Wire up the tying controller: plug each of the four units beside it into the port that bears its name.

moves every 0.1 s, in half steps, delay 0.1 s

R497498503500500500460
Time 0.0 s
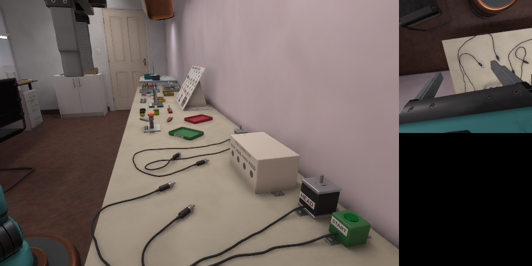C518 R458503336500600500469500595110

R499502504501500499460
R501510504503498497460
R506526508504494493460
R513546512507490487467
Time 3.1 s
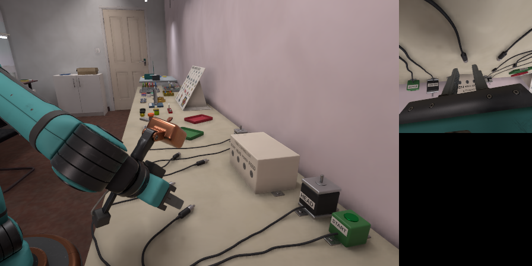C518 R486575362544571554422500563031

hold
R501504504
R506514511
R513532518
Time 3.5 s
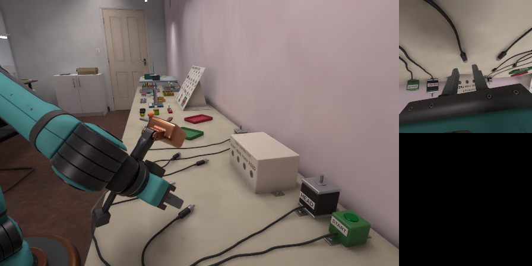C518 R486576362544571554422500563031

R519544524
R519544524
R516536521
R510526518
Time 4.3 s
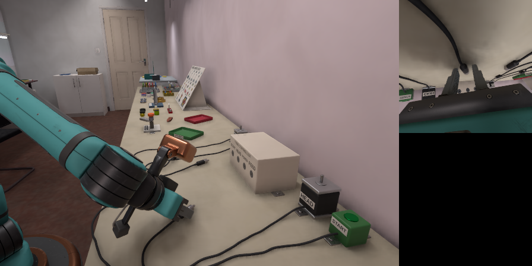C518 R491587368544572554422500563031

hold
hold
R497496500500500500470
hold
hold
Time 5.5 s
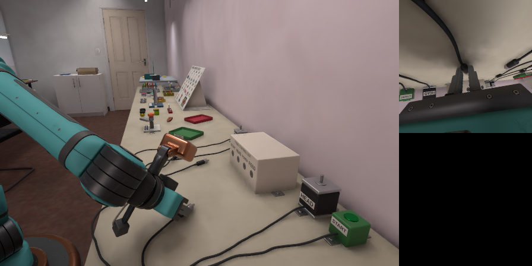C518 R491586368545572554423500564014

R513430524500522500500
R524434548499526499500
R537458574499528499500
R546478591500530497500
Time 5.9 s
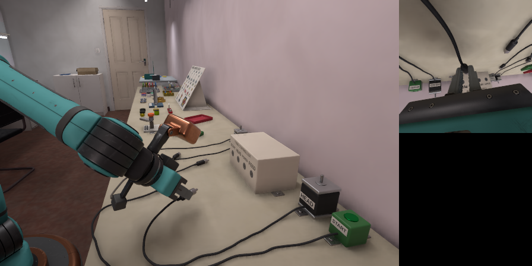C518 R493575371551572547432500573014

R551494602501532499500
R553500604501532499500
R552502605500532497500
R550504604500532497500
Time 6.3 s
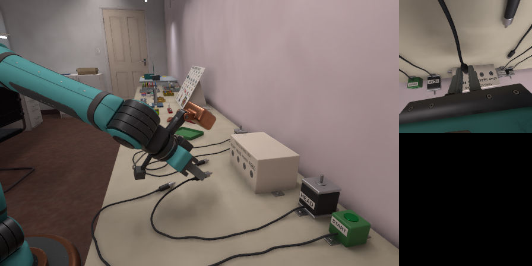C518 R503573389559572537448500585014

R550506604500532497500
R549508600500532497500
R544510587500528497500
R535510573501522499500
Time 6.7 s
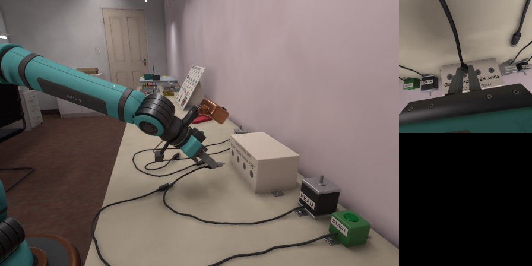C518 R512575407566571523466500594014

R524508550501516499500
R513504532500510500500
R506500517
hold
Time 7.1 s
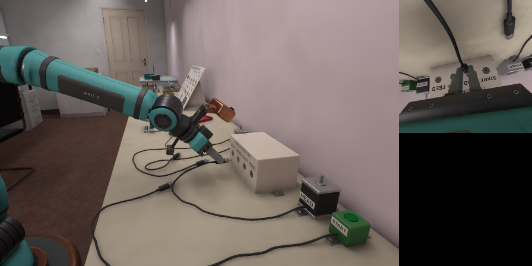C518 R518577418569571515478500598014

R499498501
hold
hold
hold
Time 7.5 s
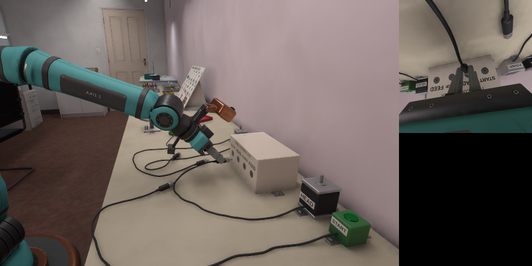C518 R518577418569571515478500598014

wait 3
R506498500
R513498501
R521500504499500501500
R524498507
R524498507
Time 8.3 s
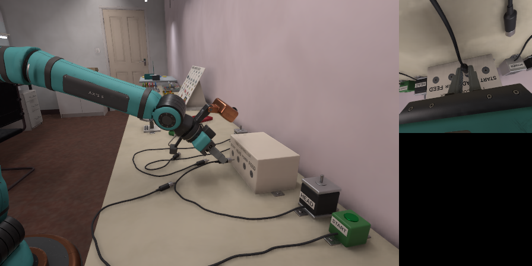C518 R520577419568571515478500598014

R520496505500500500500
R519496507
R520496505
R523498505
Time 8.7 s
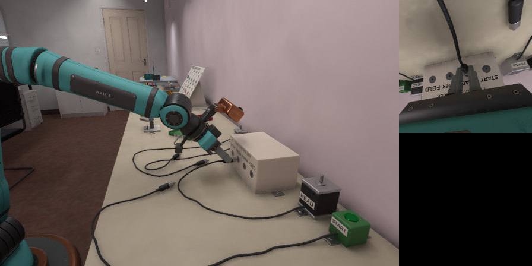C518 R524577419567572515478500598014

R523498505
R523500505
hold
hold
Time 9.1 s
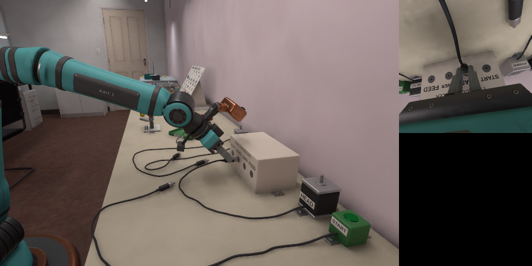C518 R525577420566574515478500597014

R516500504
hold
R513500504
R501500501
R493500499
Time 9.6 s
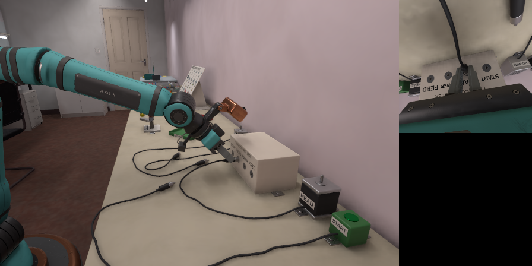C518 R526577420566573515478500598014

R490498499
hold
R497498500
R504498501
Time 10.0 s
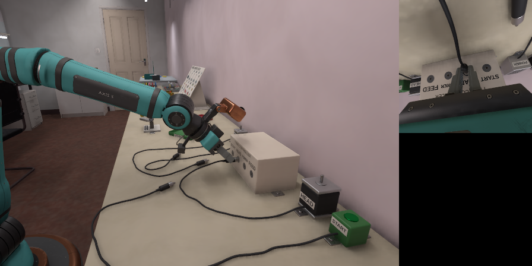C518 R526577420568571515478500598014

hold
R504498501
hold
hold
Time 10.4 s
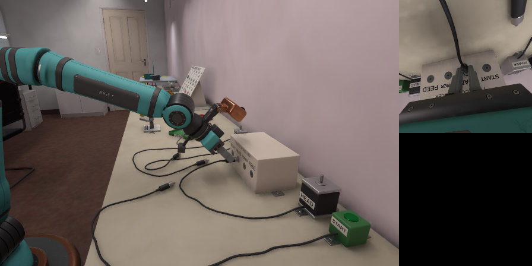C518 R526577420568572515478500598014

R500498500501500499516
R497498500
hold
R494496500
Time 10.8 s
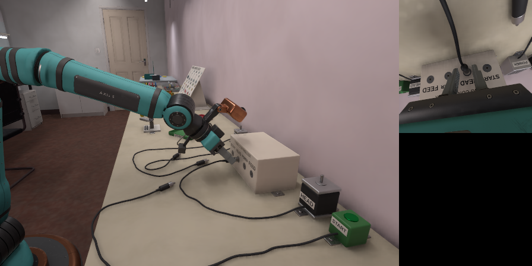C518 R526577420568572516478500598030

hold
hold
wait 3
R492488500
R483478497500496500500
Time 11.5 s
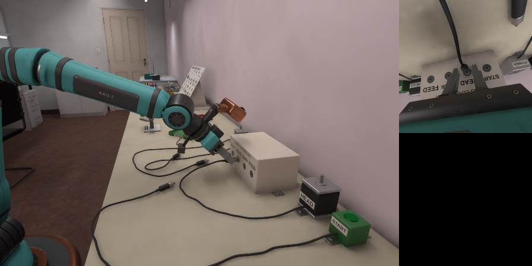C518 R526577420568572516478500598030

R466458495500490500500
R450448488499484501500
R427454475500480500500
R409470459500478500500
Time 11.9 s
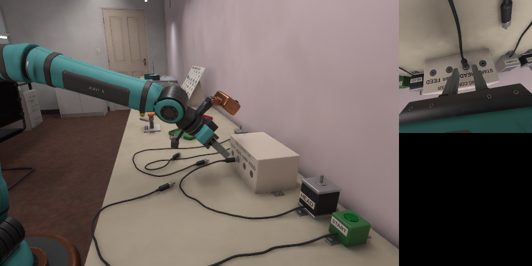C518 R519570418566572520471500596030

R394488448500476500500
R389498443500474500500
R386506440499474501500
R384512439499474501500
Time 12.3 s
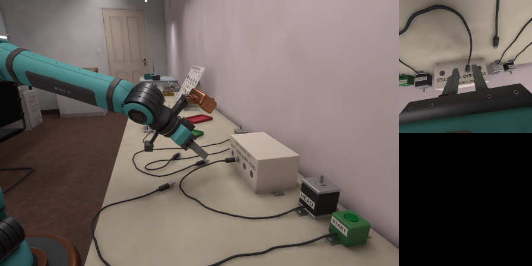C518 R500568409563572530457500590030

R386518440500474503500
R390526441500474503500
R403532448500476503500
R419532458499480501500
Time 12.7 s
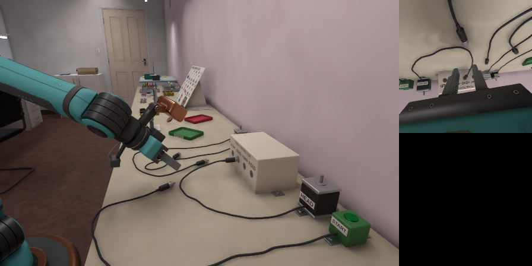C518 R480572398557572540443500582030

R440526470499484501500
R460518481499490501500
R480510489
hold
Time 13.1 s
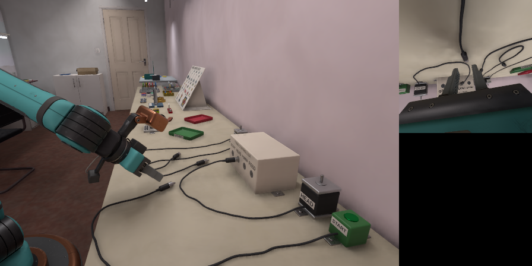C518 R470577392553572544435501576030

hold
hold
R501504504
R504514507
R510528513
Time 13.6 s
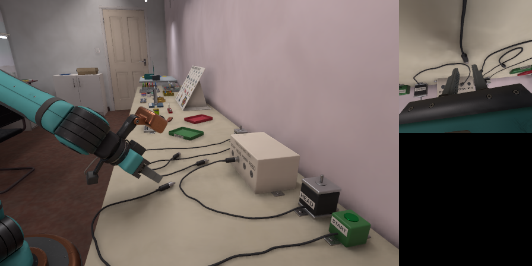C518 R470577392553573544435500576030

R513538515
R514538517
R513532515
R512522511
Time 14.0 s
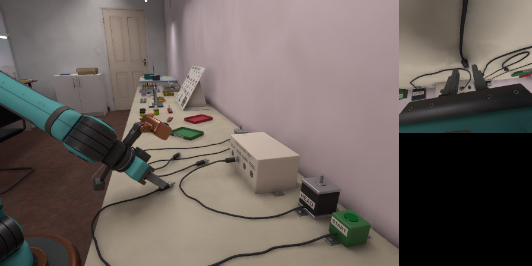C518 R473584395552573544435500576030

R509516508
R504510507
hold
R499498501
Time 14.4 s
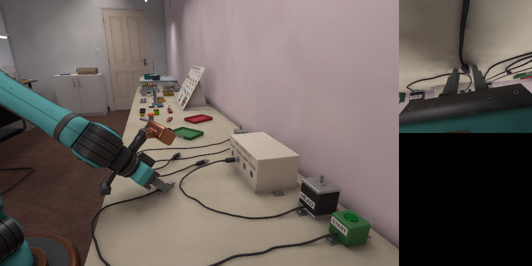C518 R475588396552573544435500576030

hold
hold
R497498500500498500470
hold
hold
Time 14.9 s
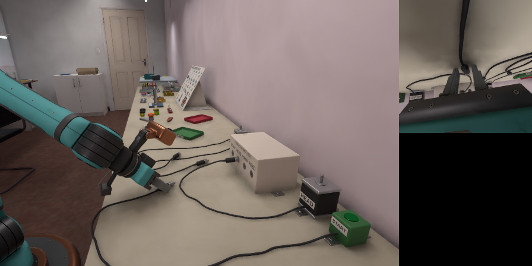C518 R475588396552573544435500576019

hold
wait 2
R499488501500502500500
R497476500500504500500
R497456500500508500500
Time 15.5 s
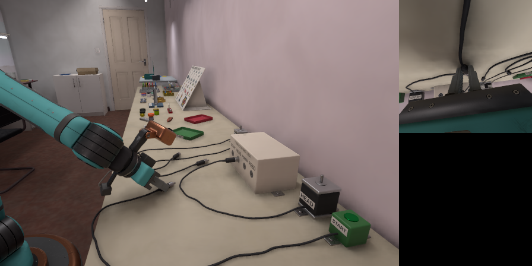C518 R475587396552573544435500576014

R500438500501512499500
R512426511501516499500
R527426526499520499500
R549442550499522499500
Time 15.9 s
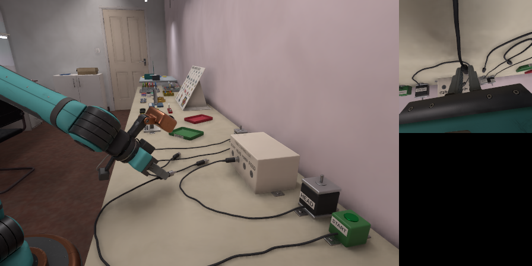C518 R476576397556572541442499581014

R568466568499522499500
R579486579501522499500
R582496582501524499500
R581498583501524499500
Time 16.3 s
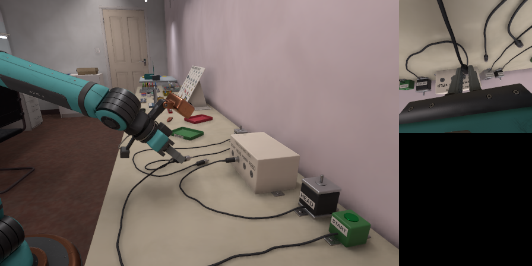C518 R489571409561573532454500589014

R581500583500524497500
R582504579500522497500
R581510572500522497500
R572522555501520499500
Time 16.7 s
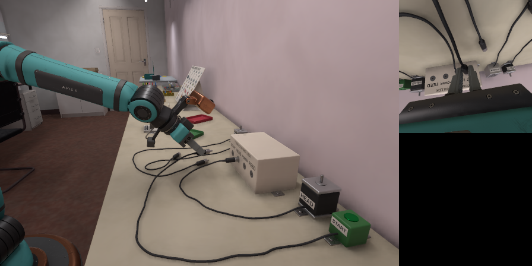C518 R504572424565573522468500595014

R560528538501516499500
R541526520501512499500
R524518509500508497500
R510510504
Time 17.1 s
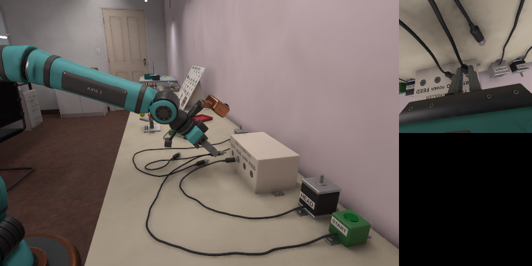C518 R515577430567572516477500597014

hold
hold
hold
R506496503
R516496504500500503500
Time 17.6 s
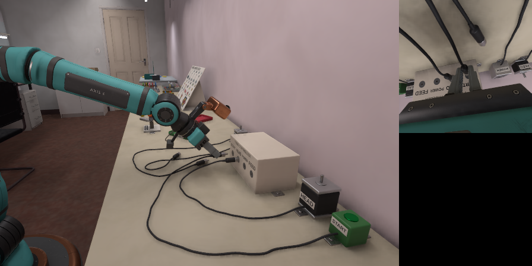C518 R516578431568572515478500598014

R523496505
R524498507
R523496505500498500500
R520496505
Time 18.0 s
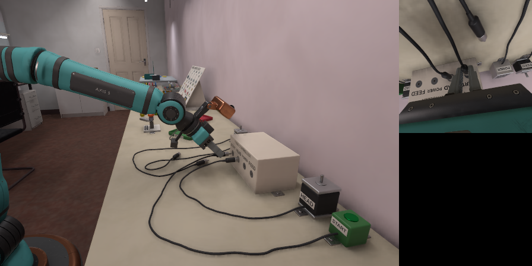C518 R519578432567573515478500598014

R520496505
R524498507
R524498507
R526500505
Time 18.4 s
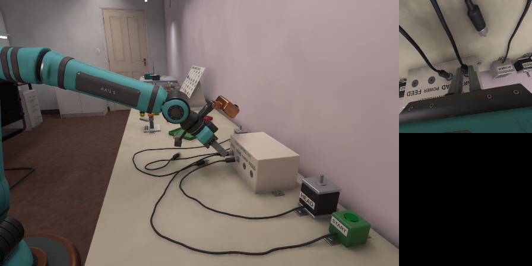C518 R522577432566574515477500597014

R509500503
R494500500
R493498499
R493498499
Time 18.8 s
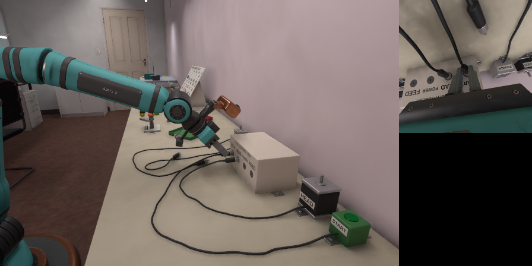C518 R523577432566573515477500597014

R499498501
R506498503
hold
R507498501
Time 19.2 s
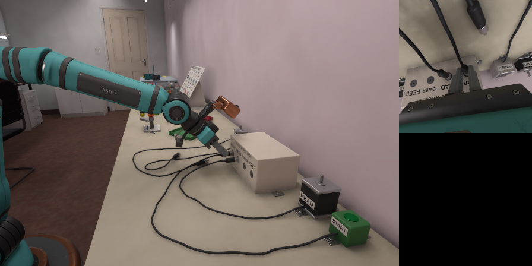C518 R523577432567573515477500597014

hold
hold
R501498501500500497516
R497498500
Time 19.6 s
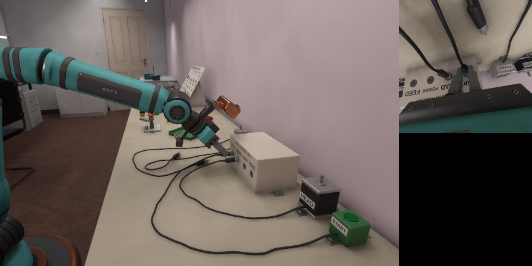C518 R523577432566573516477500597014

hold
hold
hold
hold
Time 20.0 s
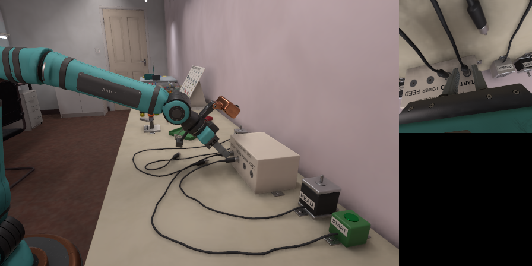C518 R523577432567572516477500597030

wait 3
R494492500500498500500
R489484500500494500500
R477468498500488500500
R465456496501482499494
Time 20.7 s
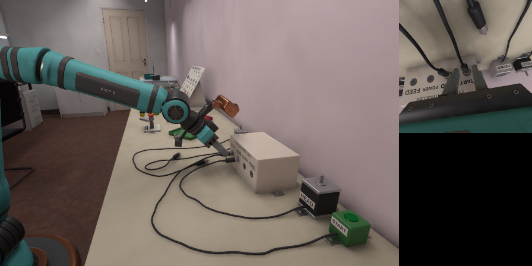C518 R522576432567572517475500597030

R445452497501476499500
R424458499501470499500
R408476500500468497500
R402490500501466499500
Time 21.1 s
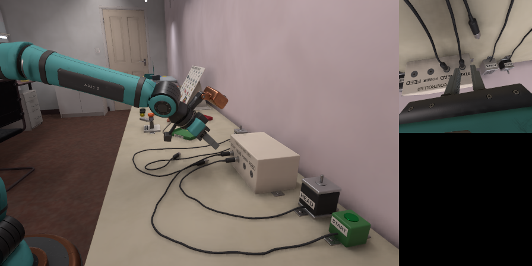C518 R509568431563572529458500591024

R410500502501470499500
R426502501501474499500
R445502502500482500500
R465498502500488500500
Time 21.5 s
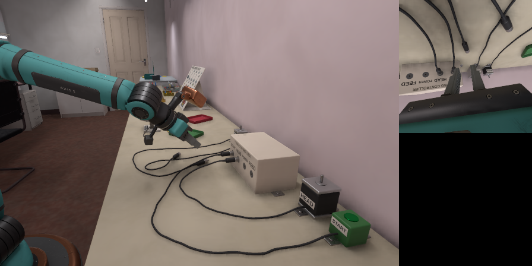C518 R496569432559571539444500583024

R480498500
hold
hold
hold
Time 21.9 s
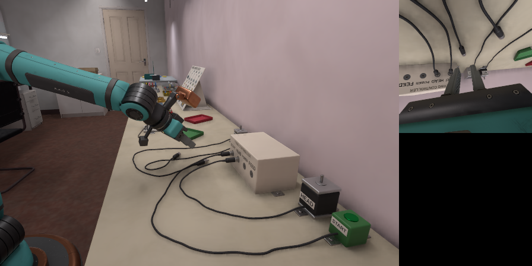C518 R493569432557571541441500581024

R503506503
R510518507
R520536517
R529552522
R532560525
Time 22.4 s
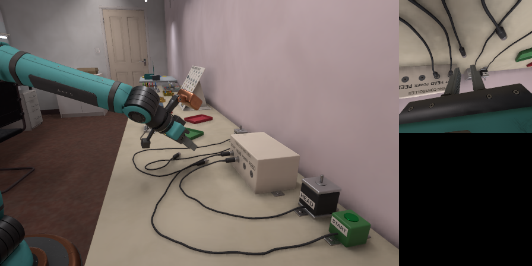C518 R495572433557571541441500581024

R530560523500498500500
R522548515
R513536504
R506526497
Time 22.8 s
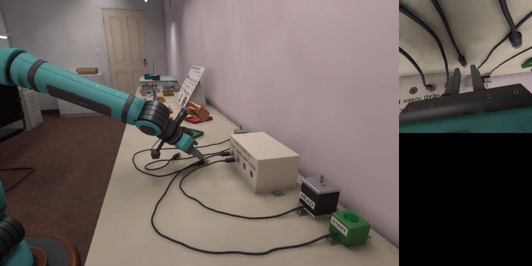C518 R500583437557571542441500581024

R501520499
R499512499
hold
hold
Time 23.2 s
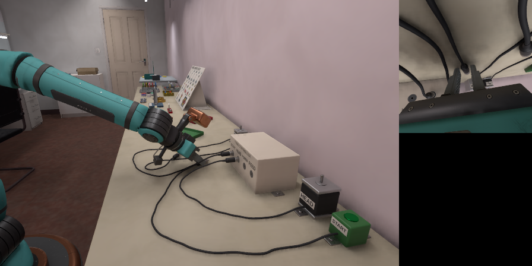C518 R501588437557571542441500580024

hold
R499498501500500500476
hold
hold
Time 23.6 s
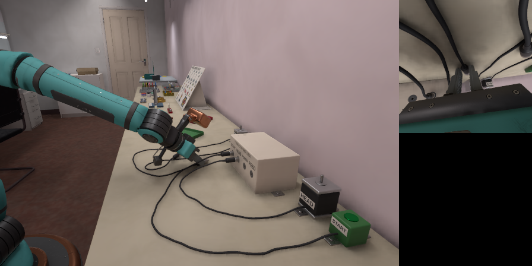C518 R501588437557571542441500581014

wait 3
R497488500500502500500
R497474500500504500500
R499448499500510500500
R501430493500512500500
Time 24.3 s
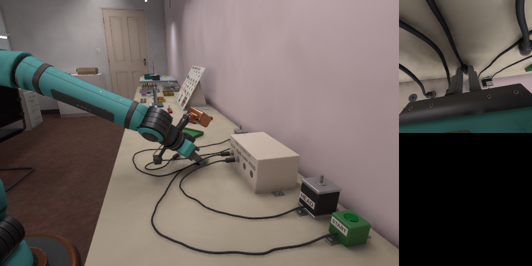C518 R501586437557571541442500581014

R509420473500516500500
R517426447500518500500
R528448416500522497500
R538472395500522497500
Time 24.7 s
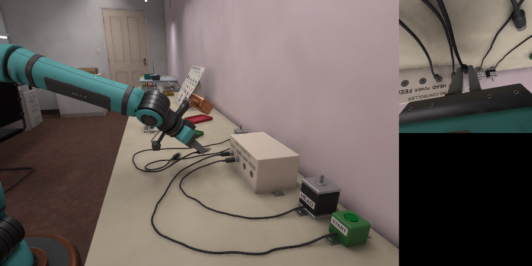C518 R503573432560571536449500586014

R543492380499524499500
R546498377500524500500
R546502377499524499500
R547508385499522499500
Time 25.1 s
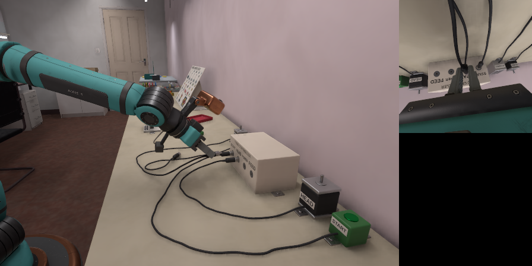C518 R511570412565571527462500593014

R551518410499520499500
R553532440500518500500
R543532472499514499500
R528526491499510499500
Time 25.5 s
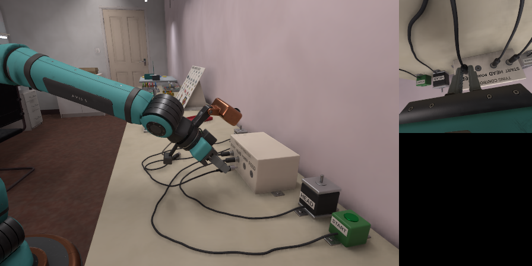C518 R520574395568571519474499597014

R511512500
hold
R499498501
hold
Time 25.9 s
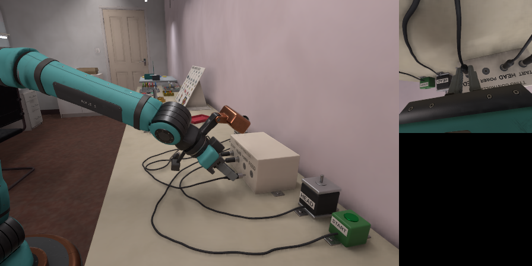C518 R524577393569570515479500598014

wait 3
R499496501
hold
hold
R504496504
R513496507499500501500
R520496508
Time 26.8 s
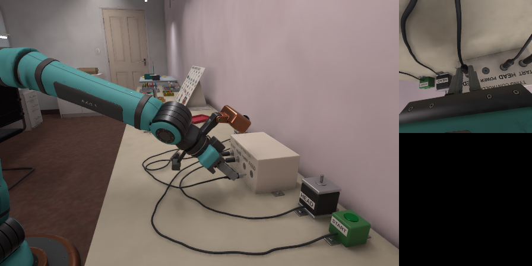C518 R525577394569570515478500598014

R524498509
R523496508
R521498507
R520496505
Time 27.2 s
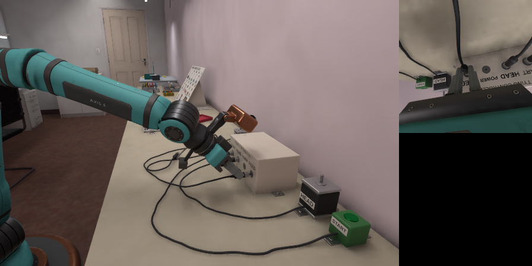C518 R529577395569571515479500598014

R524496507
R526498508
R527498507501500496500
R514498505
